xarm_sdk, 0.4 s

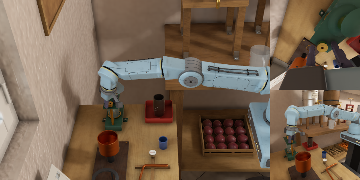R 822 -25 170, 18 -7 -98, -64 -76 -6, 40. Camera 544 1181 1224, 10 -78 -62, -100 -7 -6
arm.set_servo_cartesian([821.9, -25.3, 169.5, -176.2, -10.2, -40.9])
arm.set_gripper_position(476)

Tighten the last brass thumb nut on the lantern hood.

arm.set_servo_cartesian([807.9, -21.2, 168.1, -180.4, -7.3, 3.9])
